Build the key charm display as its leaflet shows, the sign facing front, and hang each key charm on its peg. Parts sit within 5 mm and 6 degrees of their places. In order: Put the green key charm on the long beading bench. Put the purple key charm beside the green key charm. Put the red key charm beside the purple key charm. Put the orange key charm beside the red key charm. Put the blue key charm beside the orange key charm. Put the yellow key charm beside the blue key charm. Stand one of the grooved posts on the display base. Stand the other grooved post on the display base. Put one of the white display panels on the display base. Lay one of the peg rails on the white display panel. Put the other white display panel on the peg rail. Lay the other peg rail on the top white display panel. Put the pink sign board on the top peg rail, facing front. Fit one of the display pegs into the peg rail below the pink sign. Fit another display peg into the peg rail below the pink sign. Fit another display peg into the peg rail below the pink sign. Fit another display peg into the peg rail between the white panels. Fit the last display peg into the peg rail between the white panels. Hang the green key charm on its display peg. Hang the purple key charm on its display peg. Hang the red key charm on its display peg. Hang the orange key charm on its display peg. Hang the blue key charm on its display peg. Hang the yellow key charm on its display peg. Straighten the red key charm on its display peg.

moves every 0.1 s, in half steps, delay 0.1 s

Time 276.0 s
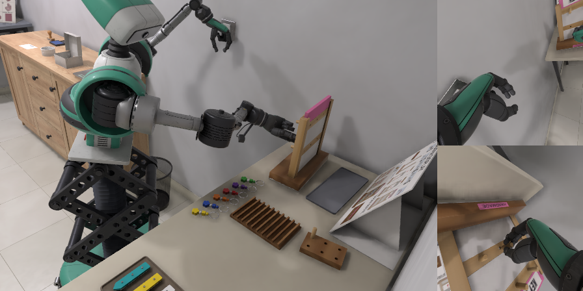C531 R583649522580501440548557566002t515537624i524554625m506555625r489543556l478542551e505610461 L509598629507600498401507492021t515471624i524435625m507435625r490460566l478461559e420609638

R507502491499496498500
R508502493
R508500493
R508500493
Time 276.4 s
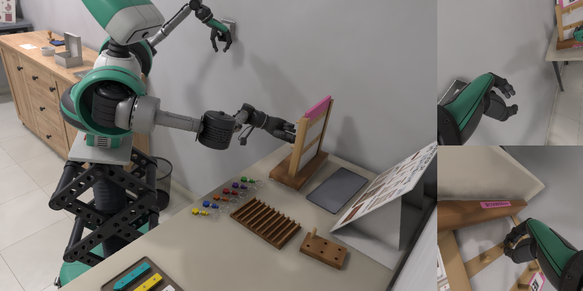C531 R585650521581500442547557567002t515537624i524554625m506554625r489543556l478542551e505611459 L509598629507600498401507492021t515471624i524435625m507435625r490460566l478461559e420609638

R508500493t500512496m500493496
R508500493
R508500493
R506500494
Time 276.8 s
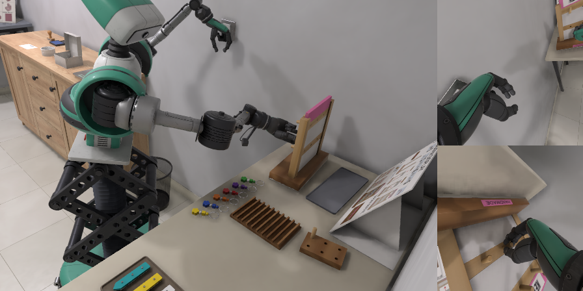C531 R586650519581500442548557567002t515537624i524554625m506555625r489543556l478542551e505611459 L509598629507600498401507492021t515471624i524435625m507435625r490460566l478461559e420609638

R504500494
R503500497
hold
hold
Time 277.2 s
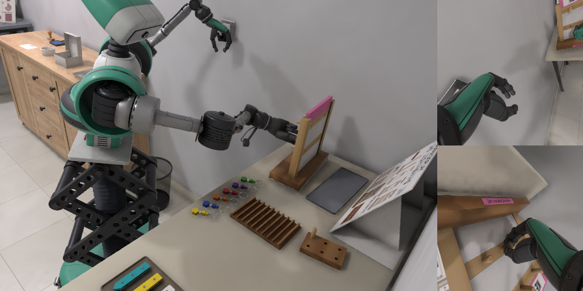C531 R587650519581500442548557567002t515537624i524553625m506555625r489543556l478542551e505611458 L509598629508600498401507492021t515471624i524435625m507435625r490460566l478461559e420609638

Rt500509497i499495498m500495497
Rt500503499i500498499m500498499
Rt500499500i500501500m500501500
Rt500499500i500502500
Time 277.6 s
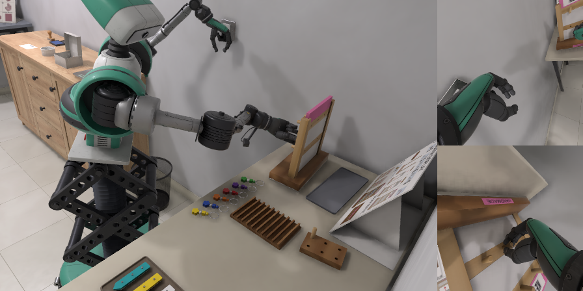C531 R587650519581500442548557567004t515536624i524554625m506555625r489543556l478542551e505611458 L509598629508600498401507492021t515471624i524435625m507435625r490460566l478461559e420609638

Rt500498500i500502500m500502500
Rt500498500i500502500m500503500
Rt500495500i500507500m500507500r500499501l500499501
Rt500494500i500509500m500508500r501497503
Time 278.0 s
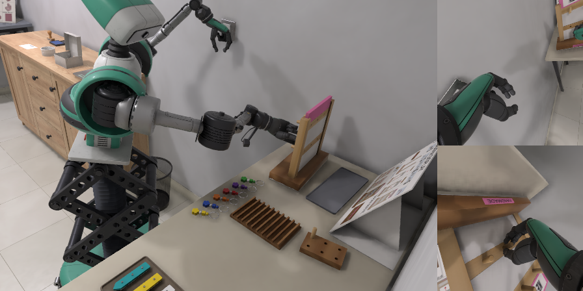C531 R587650519581500442548557567011t515533624i524558625m506559625r490542556l478542551e505611458 L509598629507600498401507492021t515471624i524435625m507435625r490460566l478461559e420609638

Rt500496500r500498506l501498505
Rm500503501r500499504l501499503
Rr500500503l501499506
R495498504r500501504
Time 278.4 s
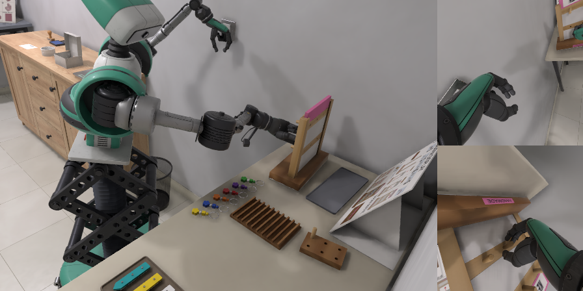C531 R587650519581500442548557567021t515529624i524565625m506565625r490540561l478540555e505611458 L509598629507600498401507492021t515471624i524435625m507435625r490460566l478461559e420609638

R490498508l501499504
R479498514502500499500r500501503l500500502
R468496518r500500502
R453492510506506500500
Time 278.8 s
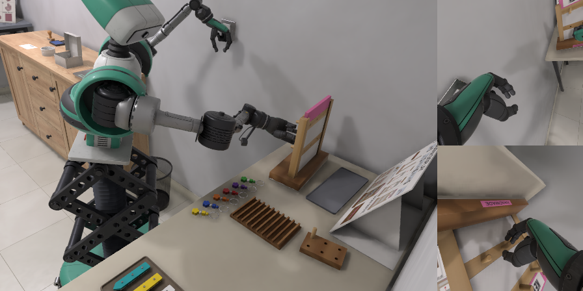C531 R583649521581501442548557567021t515528624i524565625m506565626r490541565l478539559e505611459 L509598629507600498401507492021t515471624i524435625m507435625r490460566l478461559e420609638

R438486499513510502500r500499501e503496484
R426478475522516501500e502494463
R418468453528522501500
R416464432535530503500
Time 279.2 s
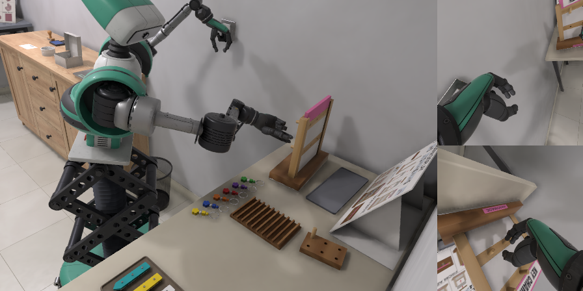C531 R569646517576510435553548570021t515529624i524565625m506565626r490540566l478539560e505610452 L509598629507600498401507492021t515471624i524435625m507435625r490460566l478461559e420609638

R423464419541534502500
R440466413545538501500
R458472411547540502500
R479478410548540504500e477504428
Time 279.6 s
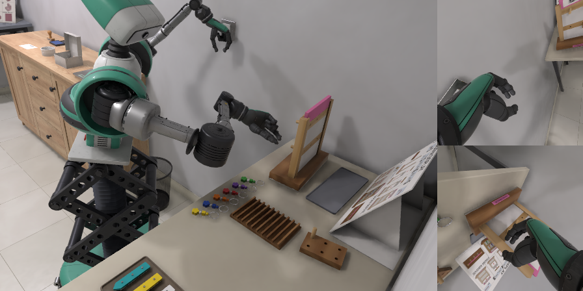C531 R556640500559533426569528567021t515529624i524565625m506565626r490540566l478539560e502612436 L509598629508600498401507492021t515471624i524435625m507435625r490460566l478461559e420609638

R495482408550540503500e473500429
R506484409550542503500
R508488408552542503500
R513492404552542503500
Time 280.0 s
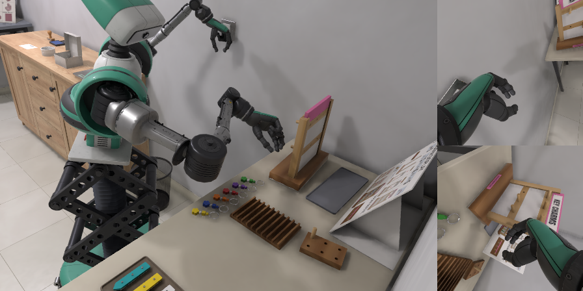C531 R555638482537561430585509552021t515529624i524565625m506565626r490540566l478539560e495613421 L509598629508600498401507492021t515471624i524435625m507435625r490460566l478461559e420609638

R522500399549542502500
R535510394549540502500
R543520389552540503500e445492435
R550526383552540503500e445488441
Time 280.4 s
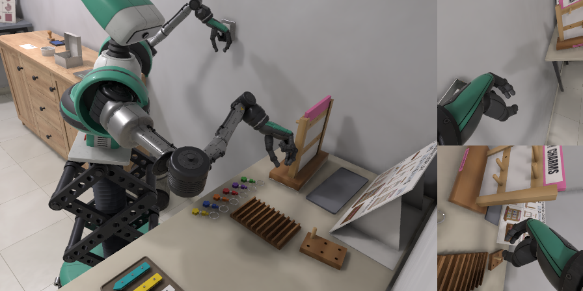C531 R561641461517584449596496527021t515529624i524565625m506565626r490540566l478539560e485613407 L509598629508600498401507492021t515471624i524435625m507435625r490460566l478461559e420609638

R555530379552540503500e448490450
R557536378549538502500e457494462
R555538381549538502500
R549542393545534501500
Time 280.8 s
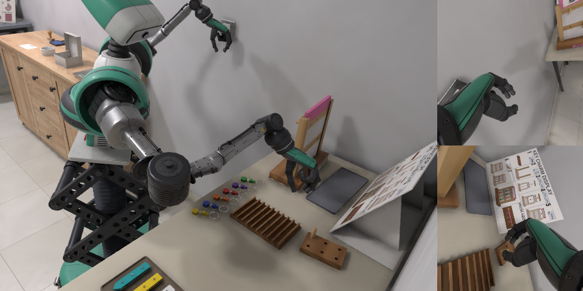C531 R572648438505598479600495498021t515529624i524565625m506565626r490540566l478539560e476611399 L509598629508600498401507492021t515471624i524435625m507435625r490460566l478461559e420609638

R542544409538530499500
R532544434527522499500
R521538457519514500500
R510530480511508500500
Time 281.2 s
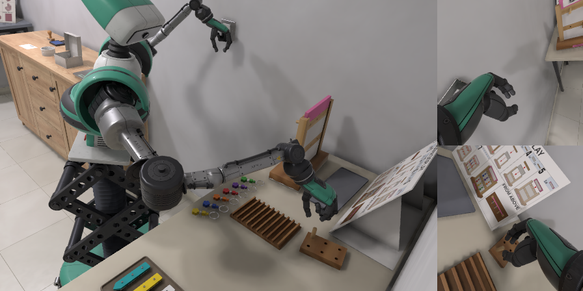C531 R579657424502600500598498480021t515529624i524565625m506565626r490540566l478539560e474613398 L509598629508600498401507492021t515471624i524435625m507435625r490460566l478461559e420609638

R503520490
R501512497
R500504500
hold
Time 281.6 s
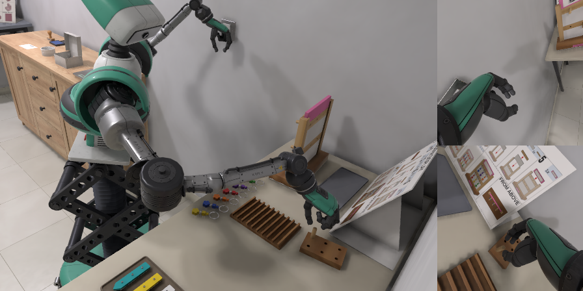C531 R579660423502600502598499479021t515529624i524565625m506565626r490540566l478539560e474614398 L509598629507600498401507492021t515471624i524435625m507435625r490460566l478461559e420609638

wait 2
R498506501498500501500
R499516503497500503500
R499532503
R499540503
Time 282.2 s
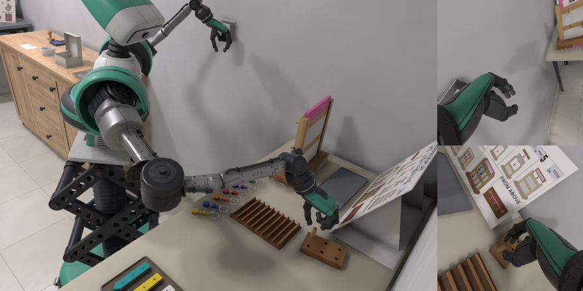C531 R579662424501600500598499479021t515529624i524565625m506565626r490540566l478539560e475615399 L509598629508600498401507492021t515471624i524435625m507435625r490460566l478461559e420609638

R499534503498500501500
R500522500
hold
hold
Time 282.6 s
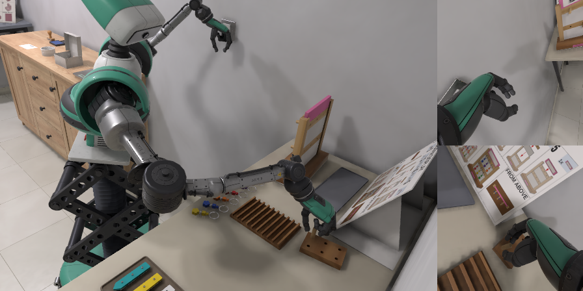C531 R579668424500600499598500479021t515529624i524565625m506565626r490540566l478539560e475617400 L509598629507600498401507492021t515471624i524435625m507435625r490460566l478461559e420609638

hold
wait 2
Rt500505500i500496501m500495500
hold
Ri500495500m500494500
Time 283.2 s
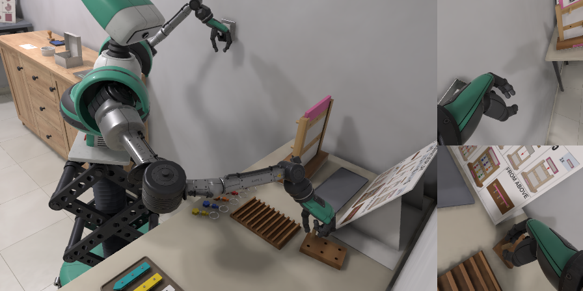C531 R579668424500600500598500479015t515532624i524562626m506562626r490540566l478539560e475617400 L509598629507600498401507492021t515471624i524435625m507435625r490460566l478461559e420609638

R498500501t500504500i499493499m500494499
Rt500504500i500493500m500494500
Rt500504500i500495500m500495500
Rt500499500i500494500m500495500
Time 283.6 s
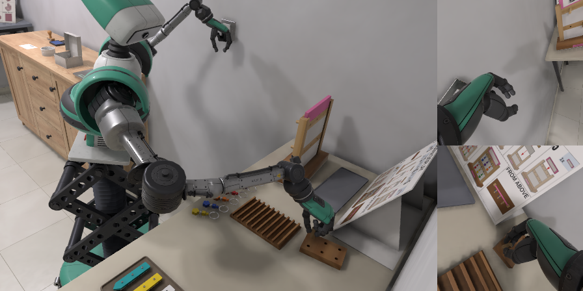C531 R579668424500600500598500479005t515535625i524556626m506556626r490540566l478539560e475617400 L509598629507600498401507492021t515471624i524435625m507435625r490460566l478461559e420609638

Rt501505498i499498498m500498498r500500499
Rt501511496i498496498m500497497r500500497l501500498
Rt502517494i498496497m500496497
Rt501514496i499494498r500500497l501500497
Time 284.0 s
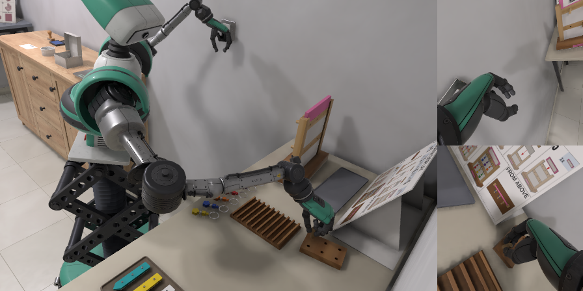C531 R579668424500600499598500479003t515537624i524556625m506555625r490540564l479539558e475617400 L509598629507600498401507492021t515471624i524435625m507435625r490460566l478461559e420609638

Rt501512496i499493497r500500497
R500498500m499494497r500500497l501500498
R500494500r500500497l500500498
R500488500
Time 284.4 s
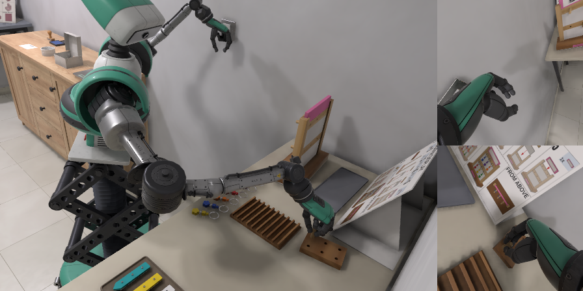C531 R579668424500600500598500479002t515538623i524555625m506555625r490540561l479539555e475616400 L509598629507600498401507492021t515471624i524435625m507435625r490460566l478461559e420609638

R499482503t500509497i498495498r500501497l500500498
R495474510498498501500t500506498i498496499m501496498l500501498
R487468524496496501500r500501498l500501498
R476462545494494500500r500501498l500501498
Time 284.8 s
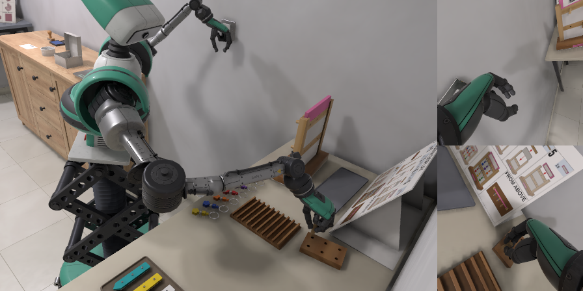C531 R578663426500600498598500480003t515537624i524555625m506555625r490541558l478540553e475615399 L509598629507600498401507492021t515471624i524435625m507435625r490460566l478461559e420609638

R463460568491492499500t500507498i499495498e498486494
R451458589487490500500t500509498i499494498m500495498r499501499l500501499e504488499
R442458605484488502500t500510497r499502499l500501499
R441464616479484501500t501512496i498494498m499494497
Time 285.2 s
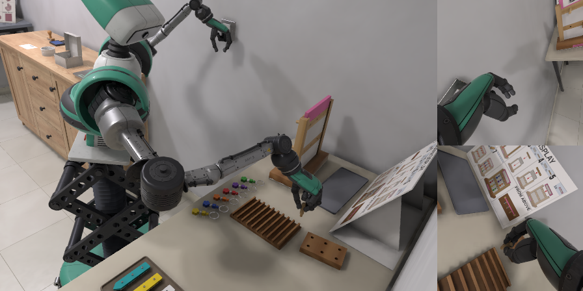C531 R569655442501599490599498486003t515538624i524555625m507556625r490542556l478541551e475613399 L509598629507600498401507492021t515471624i524435625m507435625r490460566l478461559e420609638

R445470621477480500500
R454480622473476501500i498493497m499493496
R465490623466474501500e562516567
R476502623460468499500e569514582
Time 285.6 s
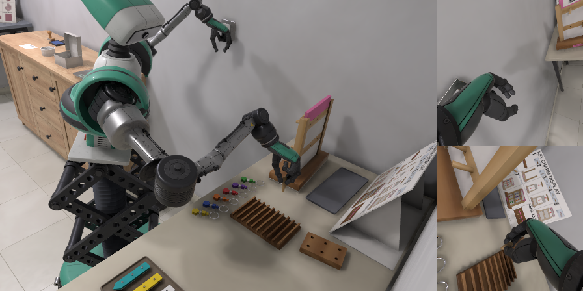C531 R559651465505596471600496502002t515538624i523555625m505555625r490543556l478542551e484617408 L509598629507600498401507492021t515471624i524435625m507435625r490460566l478461559e420609638

R483512625455464499500e569512594
R489522625451462500500t500508497i499494498m500495498e565512604
R493522623451462498500t499506498i499495498m500496498e556506612
R490524622451460498500t500507497e547502615
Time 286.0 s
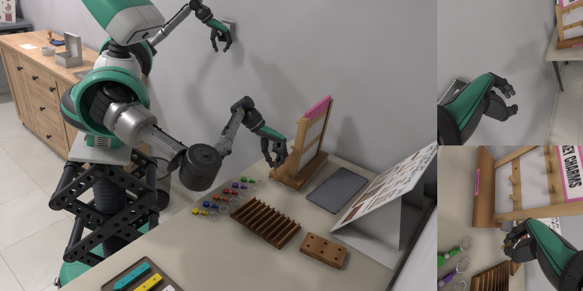C531 R557654490516581444596500528002t515538624i524555625m505555625r490543556l478542551e497619429 L509598629507600498401507492021t515471624i524435625m507435625r490460566l478461559e420609638

R490524620451460498500t500509497i499494498m500495498e537498616
R493524619451460498500t500511497e527494618
R498520615451460498500t500511496m500494497
R510514605451460498500i498494498
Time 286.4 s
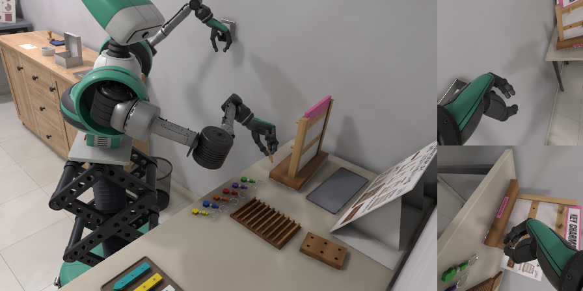C531 R556657513535557426585514551002t515538624i524555625m505555625r490543556l478542551e503618453 L509598629507600498401507492021t515471624i524435625m507435625r490460566l478461559e420609638

R526506591453460500500
R547496573453460500500
R565486558453460500500
R580478546453460500500
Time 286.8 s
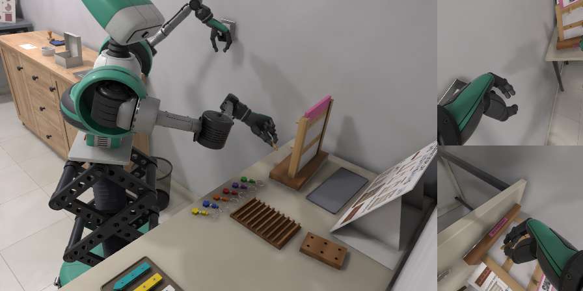C531 R565656529556530423569533564002t515538623i524555625m505555625r490543556l478542551e502614471 L509598629507600498401507492021t515471624i524435625m507435625r490460566l478461559e420609638

R587474537453460500500e495488540
R588476526458464500500e491506529
R581482514466468501500e491516518
R570486501475476500500e493512509
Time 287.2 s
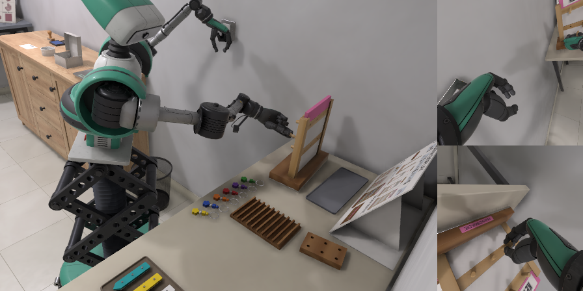C531 R582650536574508433554553565002t515538623i524555625m505555625r490543556l478542551e500614479 L509598629507600498401507492021t515471624i524435625m507435625r490460566l478461559e420609638

R556492491485484499500
R540498486494492500500
R525500487498496501500
R513502489
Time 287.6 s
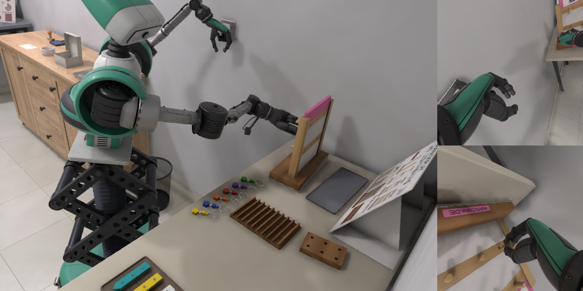C531 R591649535578502438550558565002t515538623i524555625m505555625r490543556l478542551e500614480 L509598629507600498401507492021t515471624i524435625m507435625r490460566l478461559e420609638

hold
R501500497
hold
hold
R501500497503498501500
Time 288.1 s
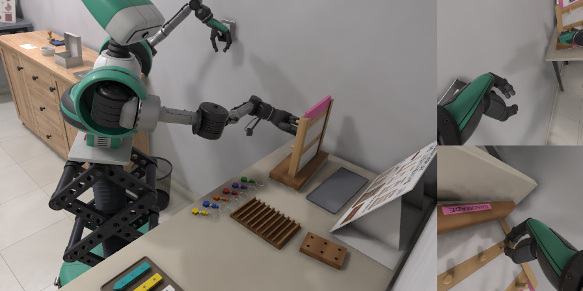C531 R591649534579502438549558565002t515538623i524555625m505555625r490543556l478542551e500614479 L509598629507600498401507492021t515471624i524435625m507435625r490460566l478461559e420609638

R502500495503496503500
R504500492506494504500t501510497i498493497
R506500492505494502500
R507500491503496503500
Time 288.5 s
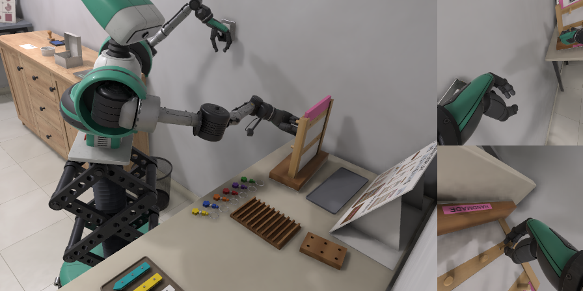C531 R592649533581506441546557568002t515537624i523555625m505555625r490543556l478542551e501614476 L509598629507600498401507492021t515471624i524435625m507435625r490460566l478461559e420609638

R510500492
R508500493
R508500493t500509497i499494498m500495498
R508500493
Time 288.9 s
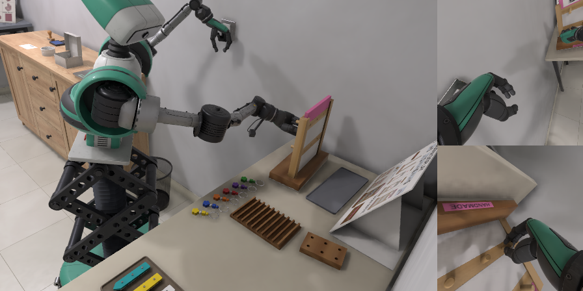C531 R594649532581507442545557569002t514537624i523555625m505555625r490543556l478542551e502614475 L509598629507600498401507492021t515471624i524435625m507435625r490460566l478461559e420609638

R508500493
R506500494
R506500494
hold
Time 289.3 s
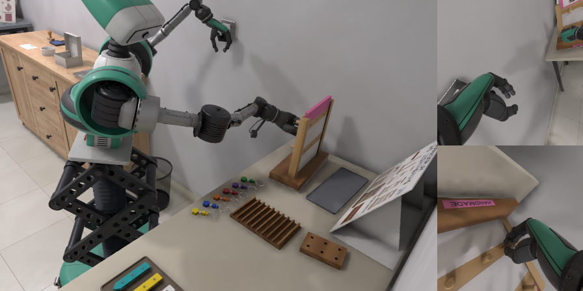C531 R596649531581507442545557569002t514537624i524554625m505555625r490543556l478542551e502614474 L509598629507600498401507492021t515471624i524435625m507435625r490460566l478461559e420609638

hold
Rt501510497m500494497
Rt501511497
hold
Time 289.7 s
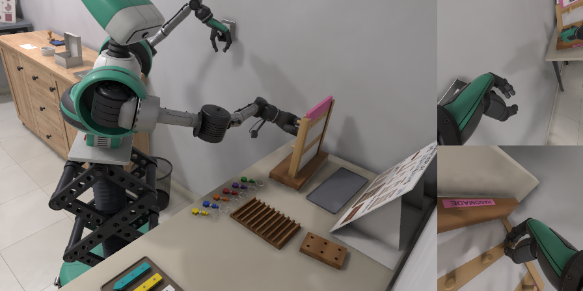C531 R596649531581507442545557569002t514538624i524554625m506555625r490543556l478542551e502614474 L509598629508600498401507492021t515471624i524435625m507435625r490460566l478461559e420609638

Rt501508498i499495498m500495498
Rt500503499i500498499m500498499
Rt500499500i500501500m500501500
Rt500499500i500502500
Rt500498500i500502500m500502500
Rt500498500i500502500m500503500
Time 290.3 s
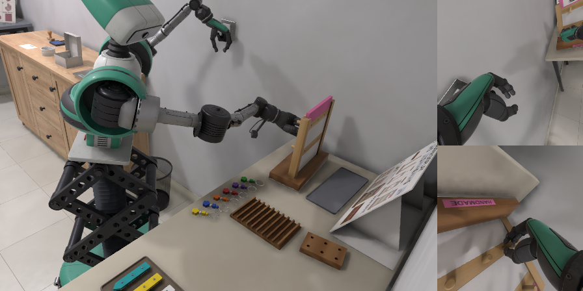C531 R596650530581507442545557569006t514535624i524556625m505556625r490543556l478542551e502614474 L509598629507600498401507492021t515471624i524435625m507435625r490460566l478461559e420609638

Rt500494500i500507500m500507500r500499501l500499501
Rr500499502
Rt501497500r500498506l501498505
Rt501499500m501502500r500499504l501499503
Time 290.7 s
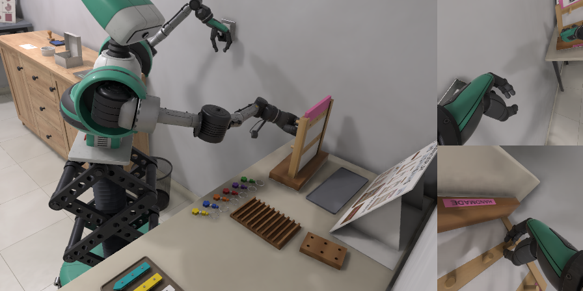C531 R596650530581507442545557569017t514530624i524563625m506563625r490542557l478541552e502614474 L509598629507600498401507492021t515471624i524435625m507435625r490460566l478461559e420609638

Rl501499503
R497498503r500498503l501499504
R490498508r500498503
R482498515r500499503l500500503
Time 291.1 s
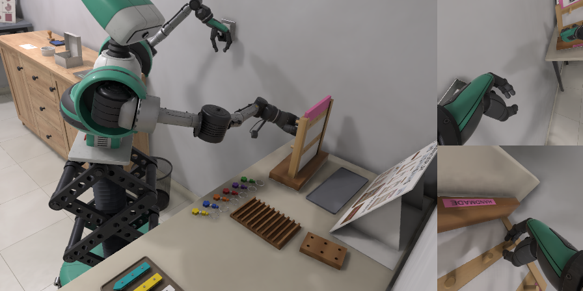C531 R596649531581507442545557569019t515530624i524564625m506564625r490540562l479539557e502614475 L509598629507600498401507492021t515471624i524435625m507435625r490460566l478461559e420609638

R473500518r500500502
R462500518506502504500l500500501
R455500510510504511500r500501501
R449502495517504519500r500501501
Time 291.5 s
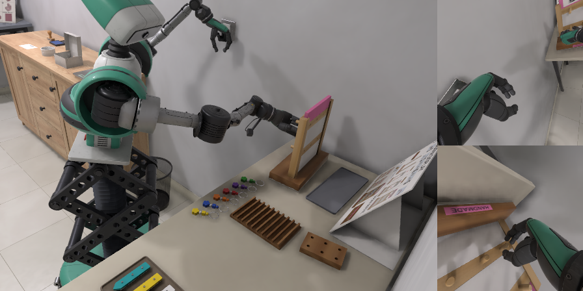C531 R589650534581510442544556570019t515530624i524564625m506564625r490539565l478539559e502614473 L509598629507600498401507492021t515471624i524435625m507435625r490460566l478461559e420609638

R446506479525506527500
R444508461532508535500
R443508448538510542500e505504413
R443508442541510545500e500508409
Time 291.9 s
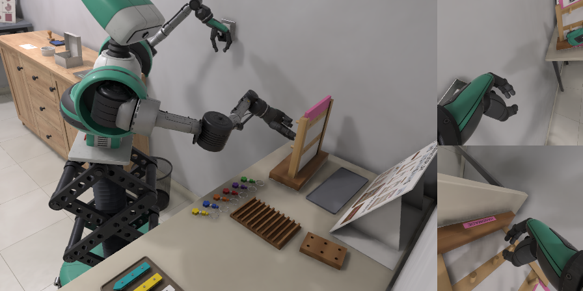C531 R578652529574536443535551578019t515530624i524564625m506564625r490540566l478539559e503616459 L509598629508600498401507492021t515471624i524435625m507435625r490460566l478461559e420609638

R445506441539512545500
R445510441539512545500
R447510440539512545500
R446512438541510545500
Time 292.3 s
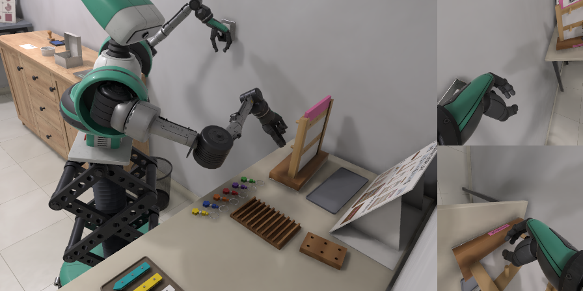C531 R566655518554571454527538589019t515530624i524564625m506564625r490540566l478539559e501620441 L509598629508600498401507492021t515471624i524435625m507435625r490460566l478461559e420609638

R446512438541510545500
R446514438540510547500
R446514438540510547500
R446516438539510545500
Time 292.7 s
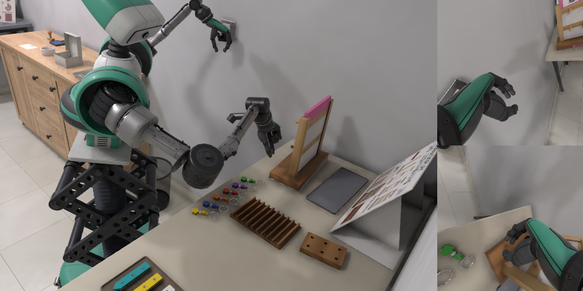C531 R554658506525593474524520595019t515530624i524564625m506564625r490540566l478539559e493624425 L509598629508600498401507492021t515471624i524435625m507435625r490460566l478461559e420609638

R449518440539510544500
R454524448536510540500
R463530456531508534500
R473534467521506524500
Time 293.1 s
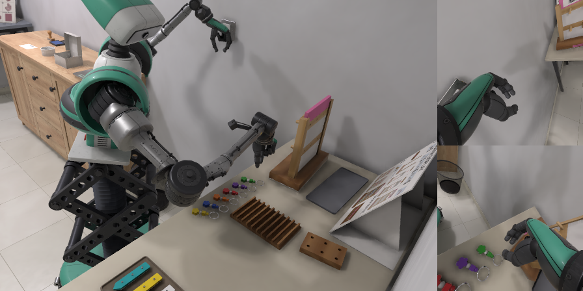C531 R543663496497600498527503596019t515530624i524564625m506564625r490540566l478539559e482628413 L509598629508600498401507492021t515471624i524435625m507435625r490460566l478461559e420609638

R481532477514504516500
R490526489
R497520497
R500510500501500502500
